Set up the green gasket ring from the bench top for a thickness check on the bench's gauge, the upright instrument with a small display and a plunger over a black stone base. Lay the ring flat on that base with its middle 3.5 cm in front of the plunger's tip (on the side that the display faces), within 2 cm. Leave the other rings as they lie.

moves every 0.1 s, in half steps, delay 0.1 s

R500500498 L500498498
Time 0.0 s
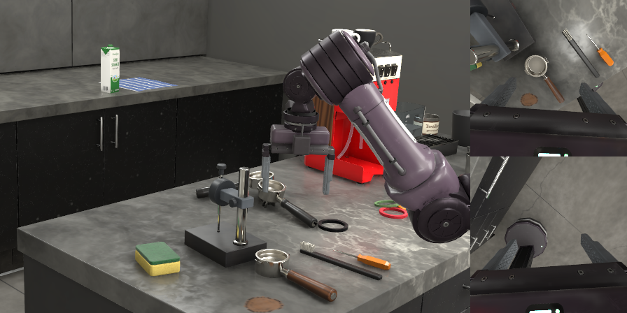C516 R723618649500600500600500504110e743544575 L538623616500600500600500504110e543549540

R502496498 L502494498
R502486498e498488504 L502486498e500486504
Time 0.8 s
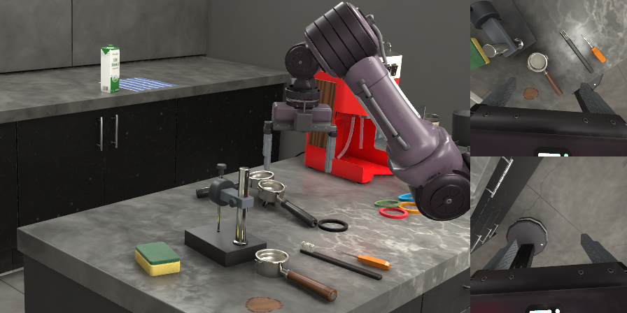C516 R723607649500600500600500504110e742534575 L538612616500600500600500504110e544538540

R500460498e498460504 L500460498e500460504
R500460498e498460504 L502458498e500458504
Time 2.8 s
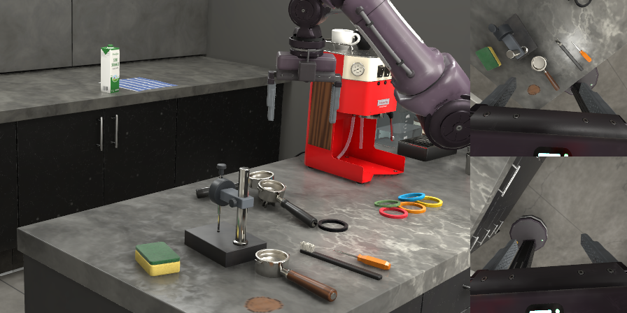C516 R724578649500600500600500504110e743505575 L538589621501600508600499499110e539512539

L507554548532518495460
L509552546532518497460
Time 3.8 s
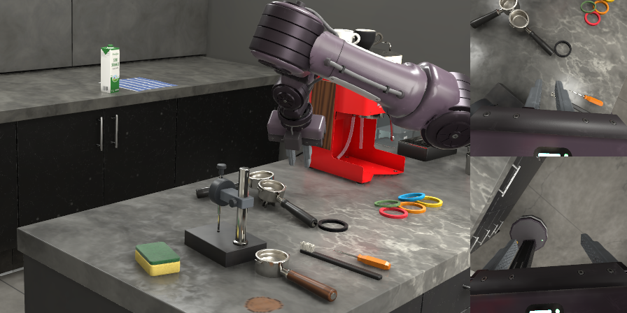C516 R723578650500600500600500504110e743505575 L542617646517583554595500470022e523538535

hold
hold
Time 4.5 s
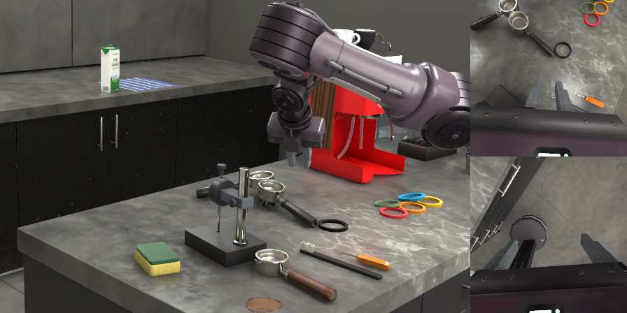C516 R723578650500600500600500504110e743505575 L542617646517582554595500470022e523538535

hold
L502498496
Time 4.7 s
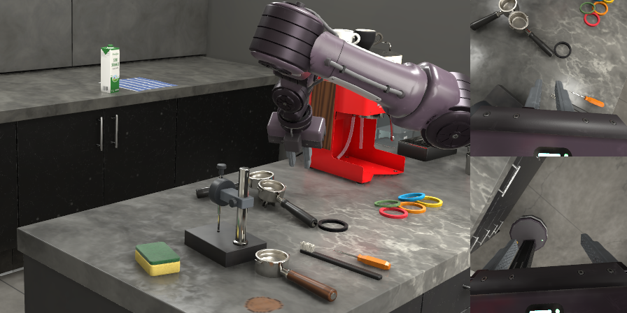C516 R723578650500600500600500504110e743505575 L542617646517582555595500470022e523538535

hold
Le492522500
Le486540496
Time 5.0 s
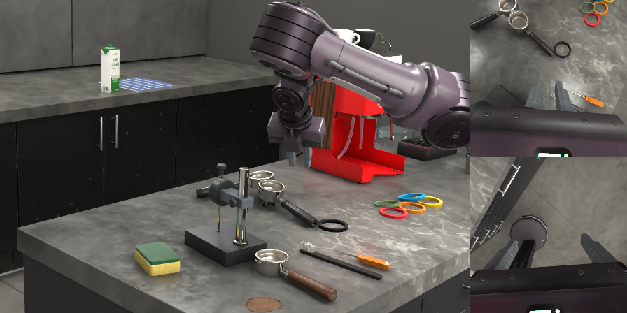C516 R723578650500600500600500504110e743505575 L542617646517582555595500470022e523538535

Le484548498
Le486542500
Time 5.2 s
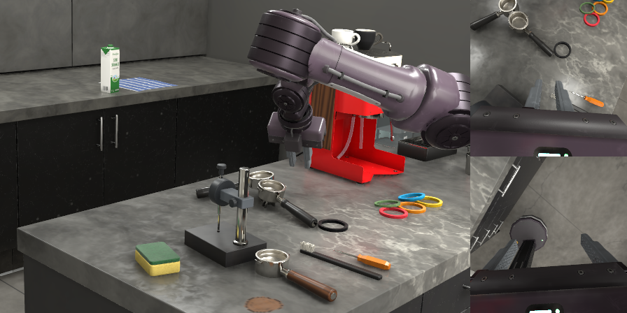C516 R723578650500600500600500504110e743505575 L542617646517582555595500470022e522542534

Le488538500
Le490538502
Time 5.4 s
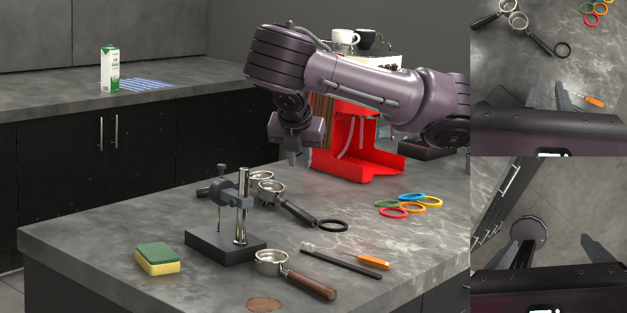C516 R723578650500600500600500504110e743504575 L542617646517582555595500470022e520546534

Le492536506
Le492534504
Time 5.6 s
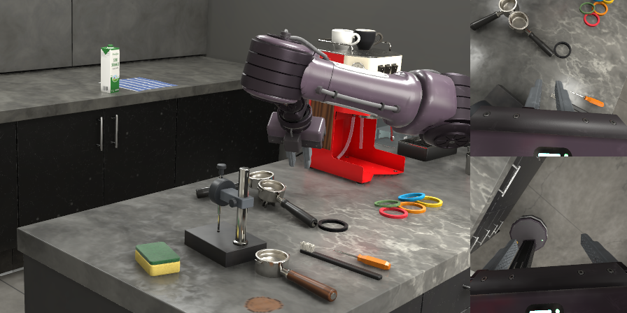C516 R723578650500600500600500504110e743505575 L542617646517582555595500470022e519550533

Le494528504
Le494528504
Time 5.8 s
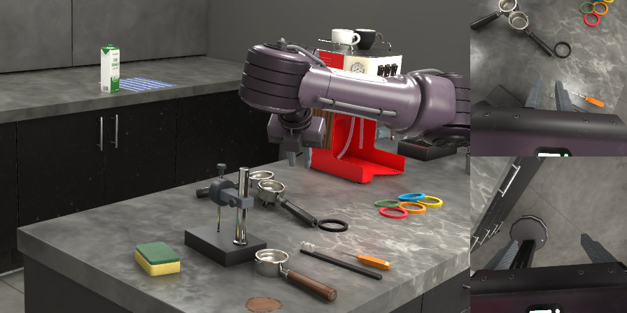C516 R723578650500600500600500504110e743504575 L542617646517582555595500470022e519554533

Le494530504
hold
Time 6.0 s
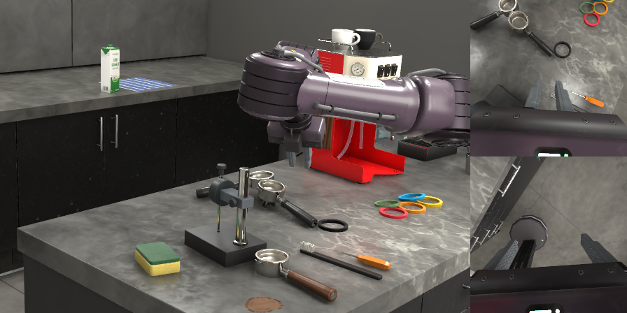C516 R723578650500600500600500504110e743505575 L542617646517582555595500470022e518557534

Le498512508
hold
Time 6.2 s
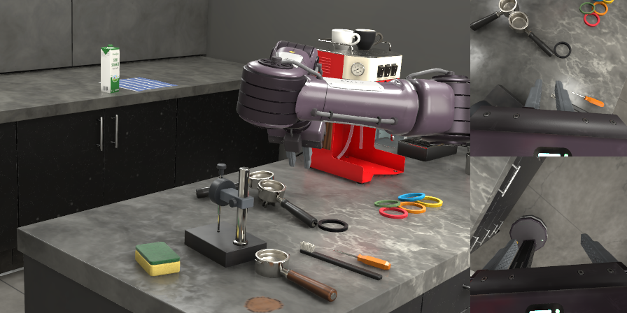C516 R723578650500600500600500504110e743505575 L542617646517582555595500470022e518559534

hold
L504498500
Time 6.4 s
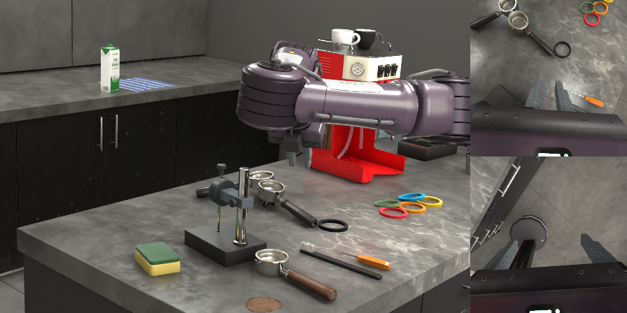C516 R723578650500600500600500504110e743505575 L542617646517582554595500470022e518560534

L520502515
L537508535500502498500
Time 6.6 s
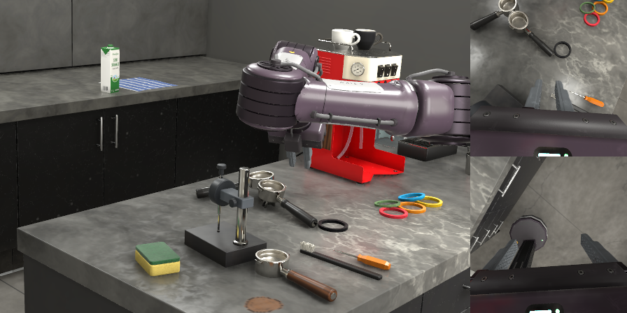C516 R723578650500600500600500504110e743505575 L542617646517582554595500470022e518560534

L554514556500504496500
L568518568498504496500
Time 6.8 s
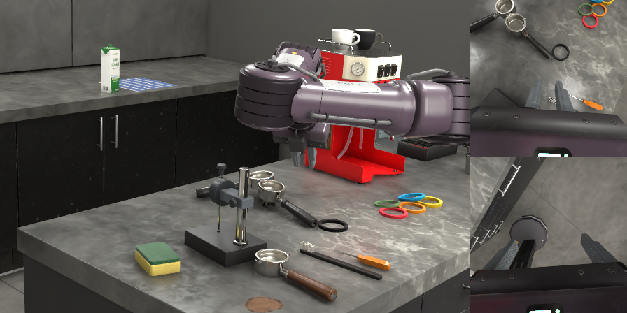C516 R723578649500600500600500504110e743505575 L546618650518582554595500469022e517561539

L574518572498504498500
L574518572498504498500
